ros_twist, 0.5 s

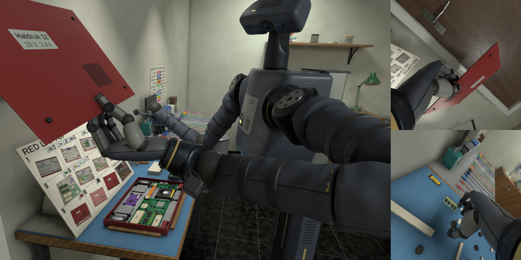R 443 -589 68, 0 0 -100, -13 -99 0, 25, tips 17 20 106, 16 75 108, 7 44 74, -10 40 66, -21 39 60. L 482 321 443, 49 -14 86, -86 3 50, 0, tips 15 -41 124, 21 -53 125, 4 -51 125, -11 -48 118, -28 -53 108. Base. Camera 366 724 522, -11 -95 -29, -99 10 4

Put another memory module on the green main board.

right_twist: {linear: {x: -0.018, y: -0.121, z: -0.091}, angular: {x: 0.01, y: 0.00, z: -0.25}}
right_gripper: {position: 0.025}
right_thumb: {thumb_x: 0.000, thumb_y: 0.000, thumb_z: 0.000}
right_index: {index_x: 0.000, index_y: 0.000, index_z: 0.000}
right_middle: {middle_x: 0.000, middle_y: 0.000, middle_z: 0.000}
right_ring: {ring_x: 0.000, ring_y: 0.000, ring_z: 0.000}
right_little: {little_x: 0.000, little_y: 0.000, little_z: 0.000}
left_twist: {linear: {x: 0.000, y: 0.000, z: 0.000}, angular: {x: 0.00, y: 0.00, z: 0.00}}
left_gripper: {position: 0.000}
left_thumb: {thumb_x: 0.000, thumb_y: 0.000, thumb_z: 0.000}
left_index: {index_x: 0.000, index_y: 0.000, index_z: 0.000}
left_middle: {middle_x: 0.000, middle_y: 0.000, middle_z: 0.000}
left_ring: {ring_x: 0.000, ring_y: 0.000, ring_z: 0.000}
left_little: {little_x: 0.000, little_y: 0.000, little_z: 0.000}
cmd_vel: {linear: {x: 0.000, y: 0.000}, angular: {z: 0.000}}
